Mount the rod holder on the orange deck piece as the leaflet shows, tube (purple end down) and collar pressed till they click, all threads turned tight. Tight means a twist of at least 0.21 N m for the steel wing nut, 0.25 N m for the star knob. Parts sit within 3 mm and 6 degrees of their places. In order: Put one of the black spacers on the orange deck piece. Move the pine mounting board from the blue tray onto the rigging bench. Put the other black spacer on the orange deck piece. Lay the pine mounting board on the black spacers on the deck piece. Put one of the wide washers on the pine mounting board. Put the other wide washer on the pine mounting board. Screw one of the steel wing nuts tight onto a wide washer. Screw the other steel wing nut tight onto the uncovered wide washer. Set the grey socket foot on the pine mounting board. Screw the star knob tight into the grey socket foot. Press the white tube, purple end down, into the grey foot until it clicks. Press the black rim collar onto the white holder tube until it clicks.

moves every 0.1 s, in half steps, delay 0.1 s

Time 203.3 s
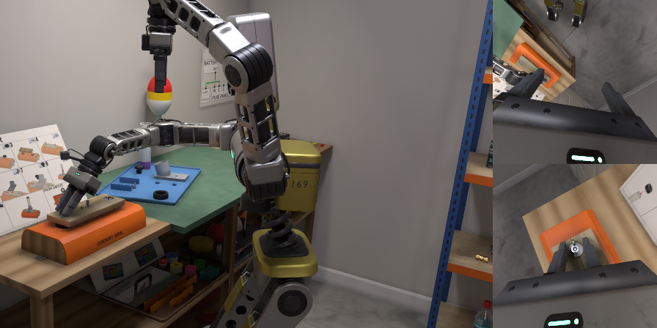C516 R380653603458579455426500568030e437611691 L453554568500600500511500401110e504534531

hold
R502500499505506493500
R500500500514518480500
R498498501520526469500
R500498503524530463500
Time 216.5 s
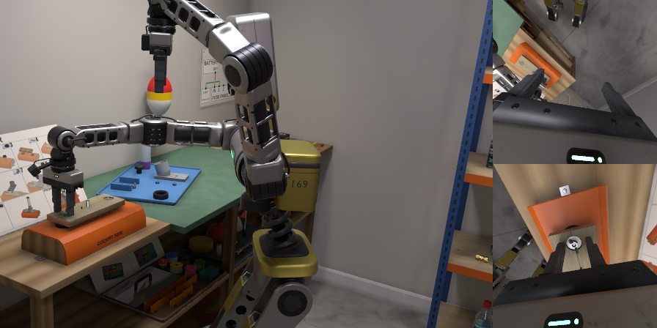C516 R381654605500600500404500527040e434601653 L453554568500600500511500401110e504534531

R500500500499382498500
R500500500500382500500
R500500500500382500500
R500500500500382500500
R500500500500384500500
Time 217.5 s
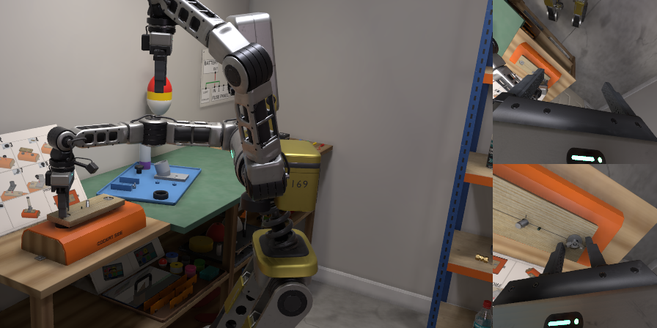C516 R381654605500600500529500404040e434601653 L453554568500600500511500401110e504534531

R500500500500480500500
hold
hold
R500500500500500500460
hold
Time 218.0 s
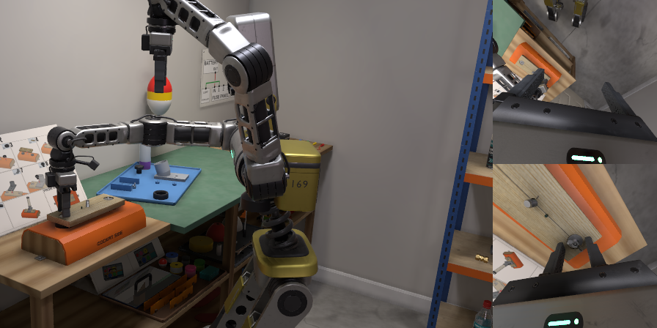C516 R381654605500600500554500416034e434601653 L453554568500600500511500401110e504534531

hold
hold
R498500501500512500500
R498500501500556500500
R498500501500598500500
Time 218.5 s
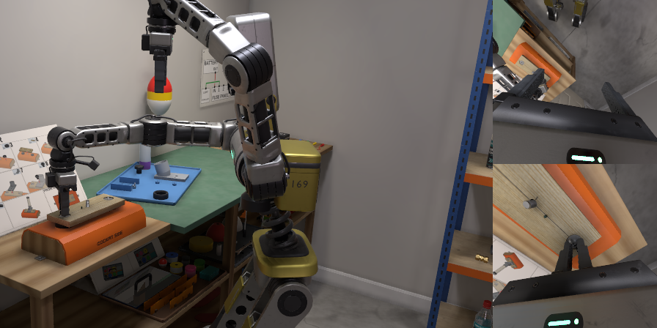C516 R381654604500600500551500414012e434601653 L453554568500600500511500401110e504534531

R498500501500614500500
R498500501500616500500
R498500501500618500500
R497500500500618500500
R497500500500618500500
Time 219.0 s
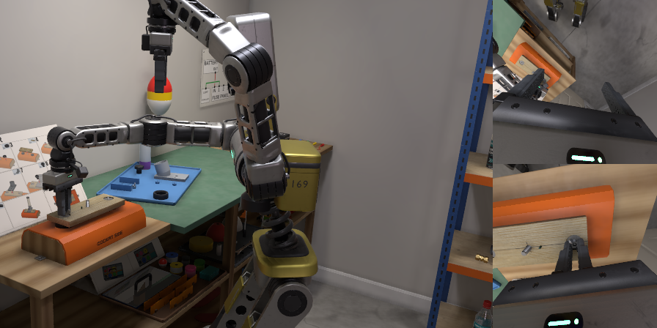C516 R381654605501600500443500418012e434601653 L453554568500600500511500401110e504534531

R497500500501618502500
R497500500501618502500
R497500500501616502500
R497500500501616502500
R496500498501618502500
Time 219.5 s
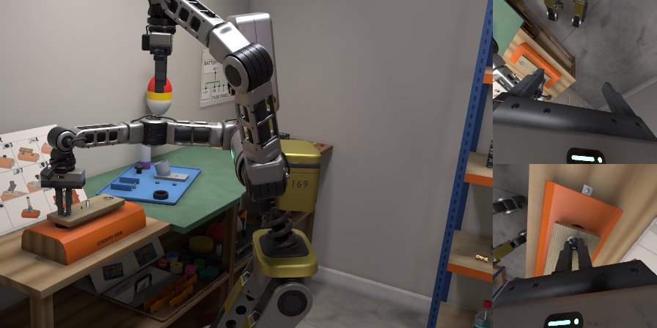C516 R382654605501600500401501515012e434601653 L454554568500600500511500401110e504534531

R496500498501618502500
R496500498500618503500
R496500498500618503500
R494500500501618502500
R494500500501618502500
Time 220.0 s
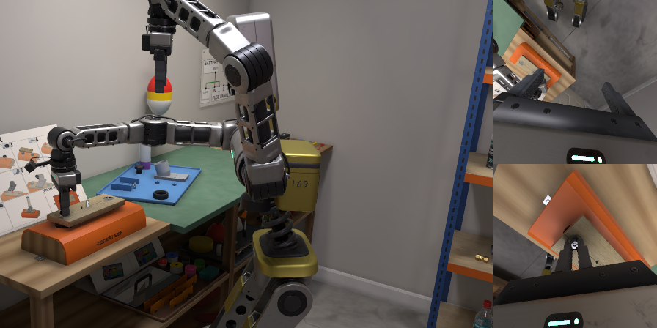C516 R382654605501600500471500596012e434601653 L454554568500600500511500401110e504534531

R494498500501618502500
R494498500501616502500
R496498501501616502500e500506503
R496498501503618503500
R496498501501618502500
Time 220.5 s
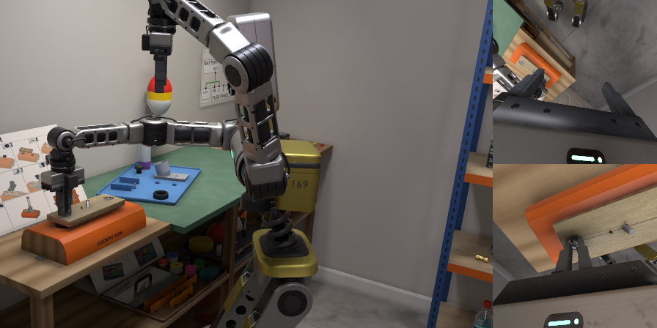C516 R382654604501600499573499568012e434602653 L453554568500600500511500401110e504534531

R496498501501618502500
R496498501501618502500
R496498501501618502500
R497498503501606502500
R497498503501562502500
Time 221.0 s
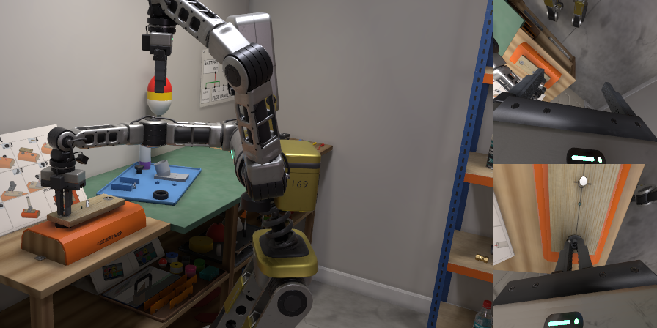C516 R381654604500600500597499474012e434602653 L453554568500600500511500401110e504534531

R497498503500520500500
R497498503500504500500
hold
hold
R500500500500500500500
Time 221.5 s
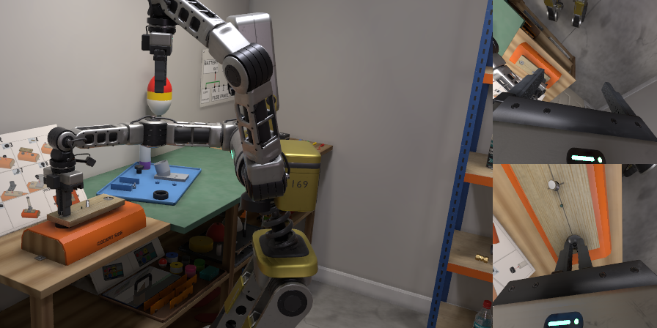C516 R381654604500600499585499448012e434602654 L453554568500600500511500401110e504534531

hold
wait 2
R500500500500500500528
hold
R500500500
hold
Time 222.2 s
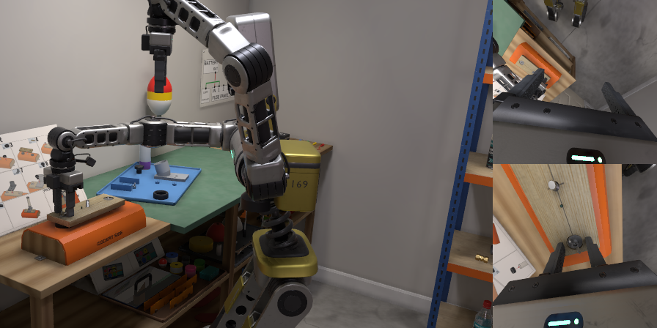C516 R381654604500600499585499448040e434602654 L453554568500600500511500401110e504534531

R500500500500492500500
R498500501501452502500
R497498500501408502500
R499498498500388500500
R500500500500384500500
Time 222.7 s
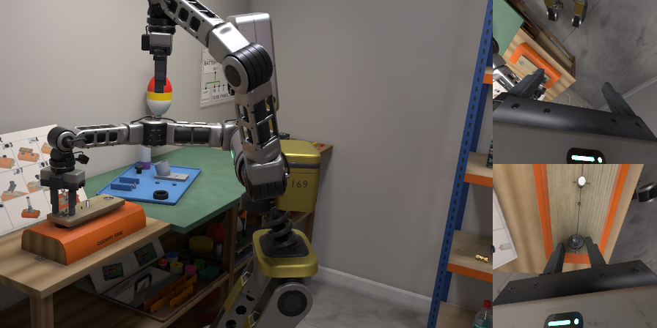C516 R381654604500600500600500503040e434601653 L453554568500600500511500401110e504534531

R500500500500382500500
R500500500500382500500
R500500500500382500500
R500500500500382500500
R500500500500382500500
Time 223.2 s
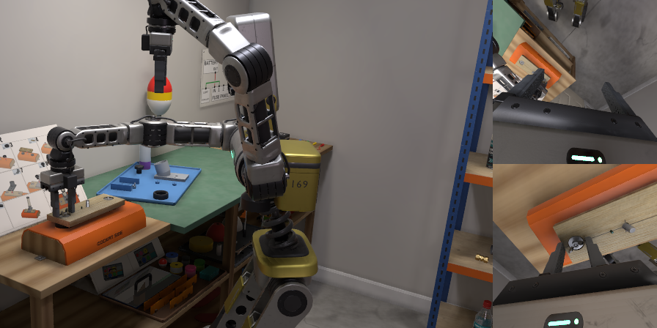C516 R381654604500600500540500592040e434601653 L453554568500600500511500401110e504534531

R500500500500382500500
R498500501500384500500
R500500500500384500500
R500500500500382500500
R500500500500382500500
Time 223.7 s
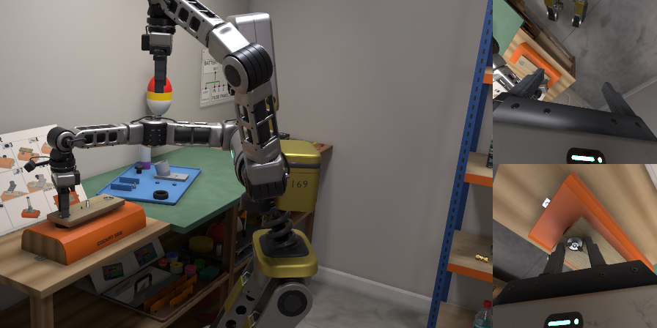C516 R381654605500600501435500576040e434601653 L453554568500600500511500401110e504534531

R500500500499382498500
R500500500499382498500
R500500500498382501500
R500500500498382501500
R498500501500384500500
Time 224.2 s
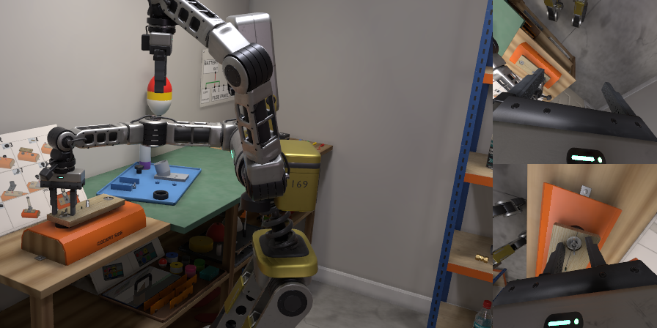C516 R381654605500600500404500474040e434601654 L453554568500600500511500401110e504534531

R500500500500384500500
R502500499500382500500
R500500500500382500500
R500500500500382500500
R500500500500382500500
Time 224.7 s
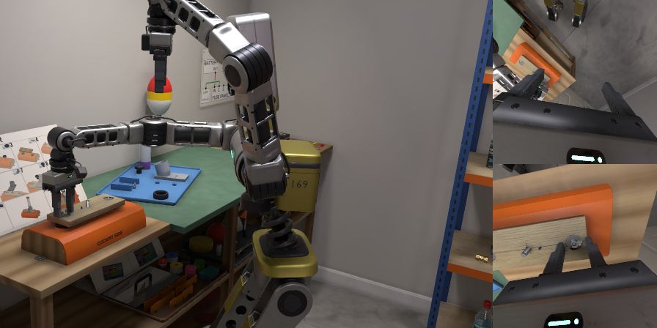C516 R381654605500600500471500404040e434601653 L453554568500600500511500401110e504534531

R500500500500382500500
R500500500500388500500
R500500500500428500500
R500500500500474500500
hold
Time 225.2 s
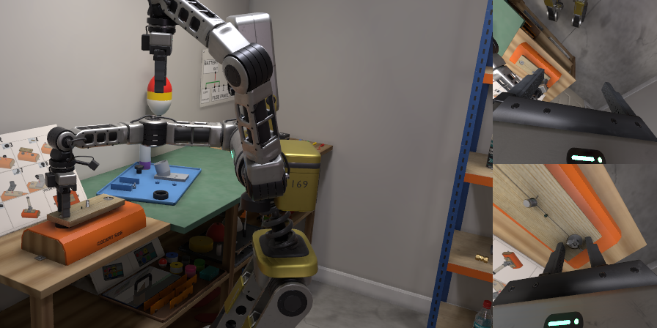C516 R381654605500600500556500417040e434601653 L453554568500600500511500401110e504534531

hold
R500500500500500500460
hold
hold
R498500501500502500500
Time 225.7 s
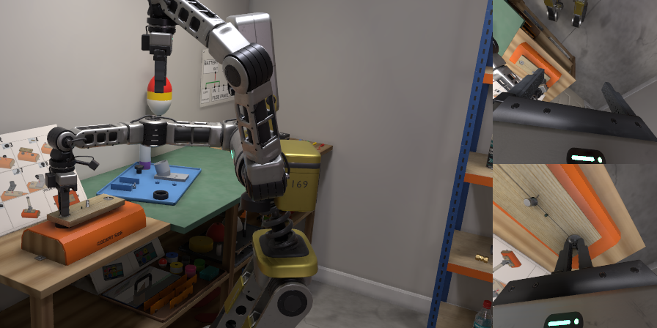C516 R381654604500600500556500417012e434601653 L453554568500600500511500401110e504534531

R498500501500524500500
R498500501500570500500
R498500501500604500500
R498500501500616500500
R500500500500618500500
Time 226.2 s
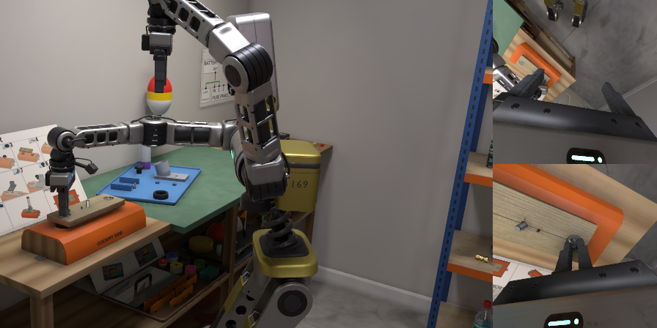C516 R381654605500600500502500400011e434601653 L453554568500600500511500401110e504534531

R499500498500618500500
R499498498500618500500
R499498498500618500500
R499498498500618500500
R497498497500618500500
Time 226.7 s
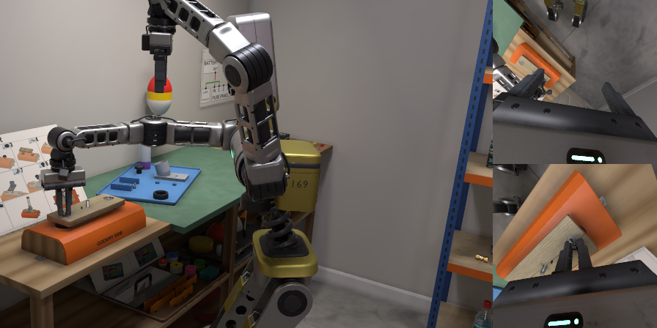C516 R381654605501600500411501455011e434601653 L453554568500600500511500401110e504534531

R497498497501618502500
R497498497501618502500
R495498497500616503500
R495498497500618503500
R495498497500618503500
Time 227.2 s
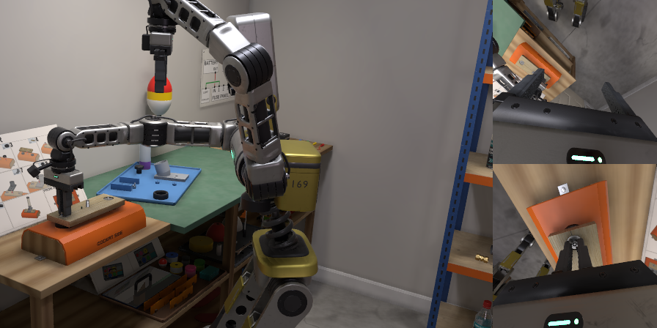C516 R382654605501600500421501561011e434601653 L454554568500600500511500401110e504534531

R495498497500618503500
R493498498500618503500
R493498498500618503500
R493498498501618502500
R494498500501618502500
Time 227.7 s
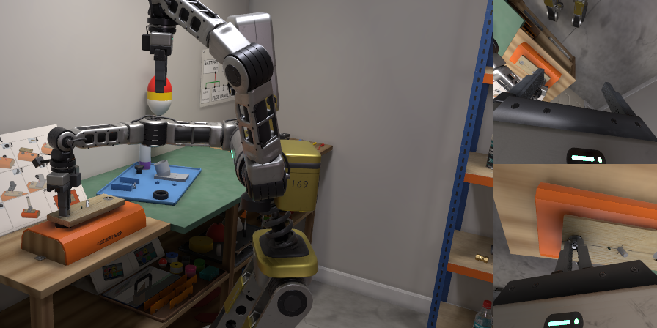C516 R382654604502600500531500595011e434601653 L454554568500600500511500401110e504534531

R493498501503618503500
R493498501503618503500
R493498501501618502500
R494498502501618502500
R496498501501618502500
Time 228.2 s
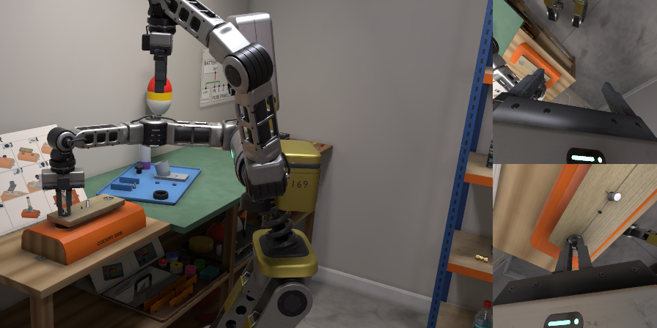C516 R382654604501600500597499524011e434601653 L454554568500600500511500401110e504534531

R496498501501618502500
R496498501501596502500
R497498503501550502500
hold
hold
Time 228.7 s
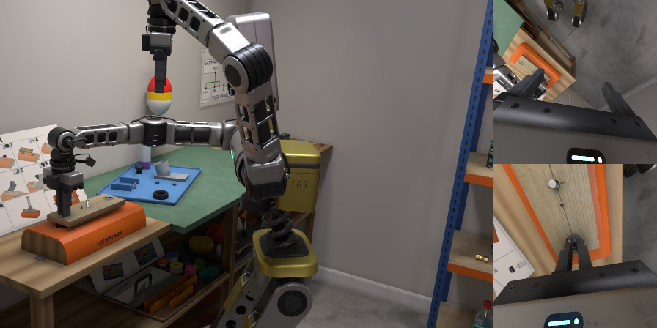C516 R381654604500600499586499448011e434601654 L453554568500600500511500401110e504534531

R497498503500500500528
hold
hold
hold
R502500499503492500500
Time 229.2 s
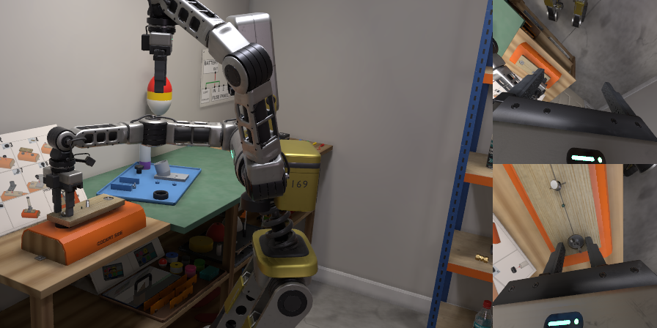C516 R381654605500600499585499448039e434601654 L453554568500600500511500401110e504534531

R502500499501454502500
R500500500500410500500
R500500500499388498500
R500500497500382500500
R500500500500382500500
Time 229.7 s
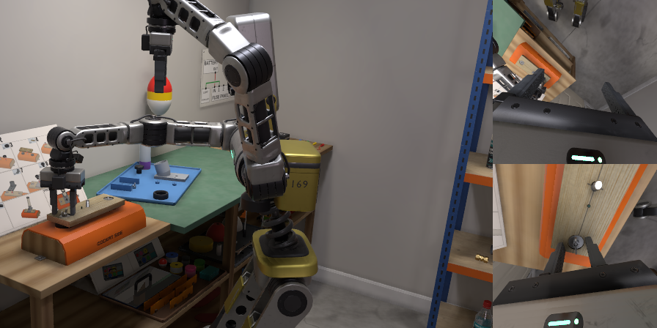C516 R381654605500600500599500514039e434601653 L453554568500600500511500401110e504534531

R500500500500382500500
R500500500500382500500
R500500500500382500500
R500500500500382500500
R500500500500382500500
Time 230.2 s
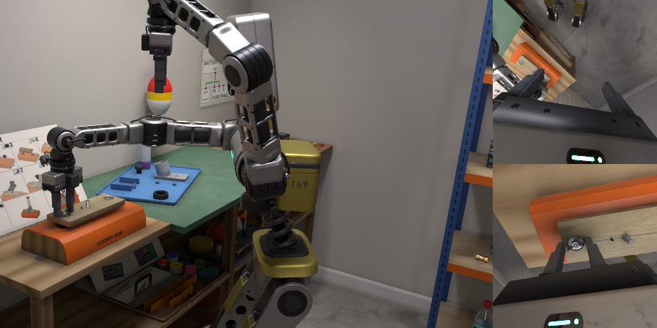C516 R381654605500600500519500598039e434601653 L453554568500600500511500401110e504534531

R500500500500382500500
R500500500500384500500
R500500500499384498500
R498500501499382498500
R500500500498382501500
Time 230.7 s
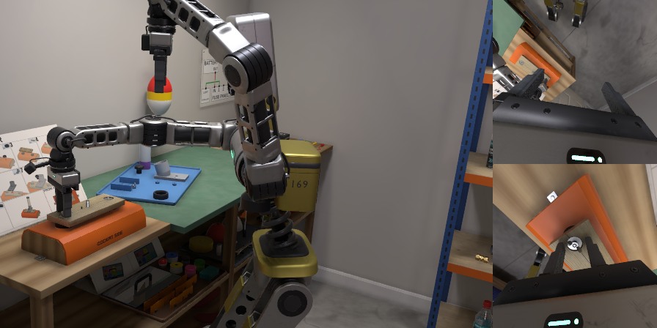C516 R381654605501600500427500568039e434601653 L453554568500600500511500401110e504534531

R500500500498382501500
R500500500500382500500
R500500500500382500500
R500500500500382500500
R500500500500384500500
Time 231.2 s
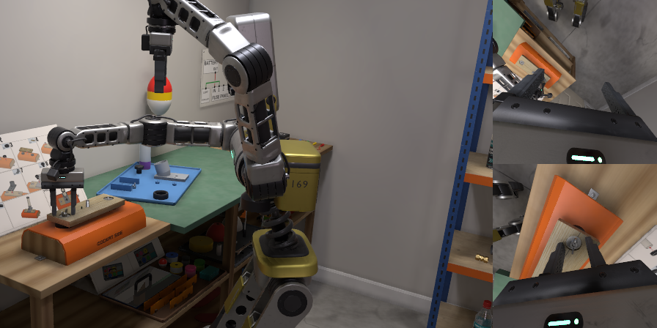C516 R381654605500600500412500453039e434601654 L453554568500600500511500401110e504534531

R502500499500384500500
R500500500500382500500
R498500501500382500500
R500500500500382500500
R502500499500382500500
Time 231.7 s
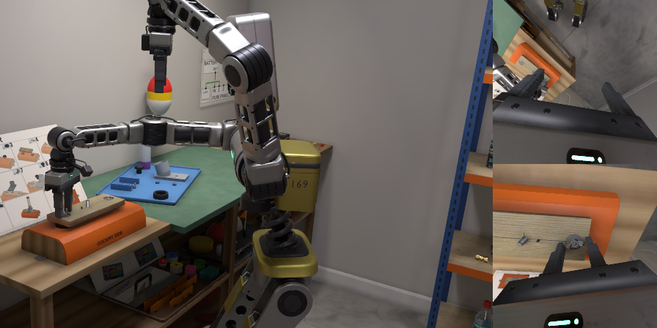C516 R381654605500600500504500400039e434601654 L453554568500600500511500401110e504534531

R500500500500388500500
R500500500500428500500
R500500500500474500500
hold
hold
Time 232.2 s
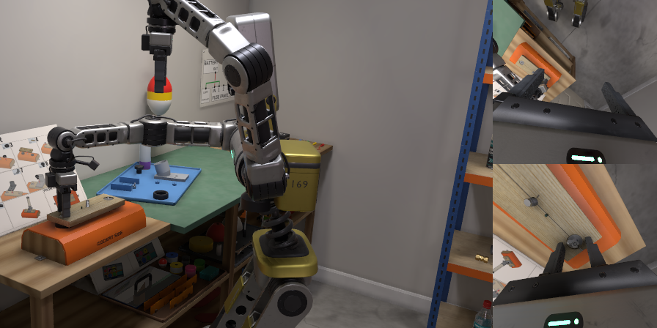C516 R381654605500600500556500417039e434601654 L453554568500600500511500401110e504534531

R500500500500500500460
hold
hold
hold
R498500501500506500500
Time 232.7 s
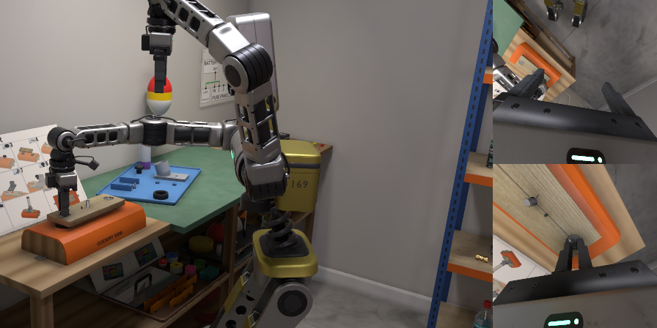C516 R381654604500600500556500417012e434601653 L453554568500600500511500401110e504534531

R498500501500546500500
R498500501502592499500
R498500501502612499500
R500500500500618500500
R500500500501618502500
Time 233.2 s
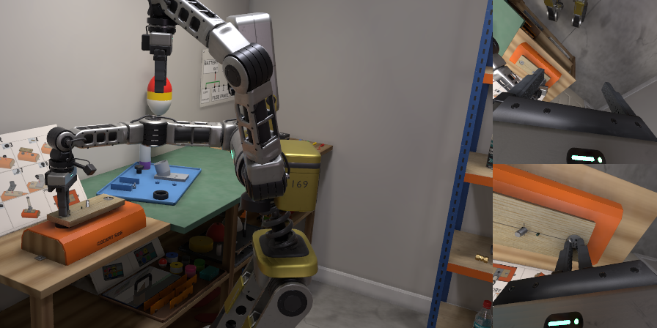C516 R381654605501600500479500402011e434601653 L453554568500600500511500401110e504534531

R499500498501618502500
R499500498500618500500
R499500498500618500500
R497500497500618500500
R497500497500618503500
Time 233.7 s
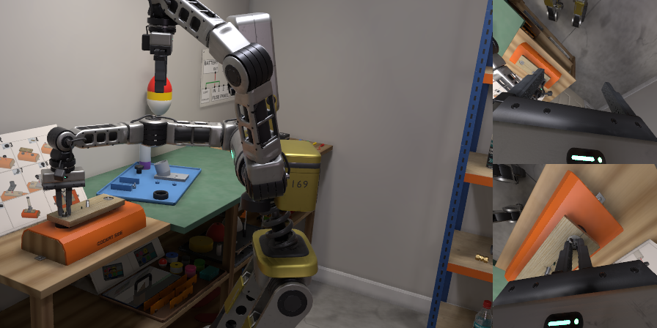C516 R381654605501600500403501476011e434601653 L454554569500600500511500401110e504534531

R497500497500618503500
R496500495500616503500
R495500497500616503500
R495500497500618503500
R495500497500620503500
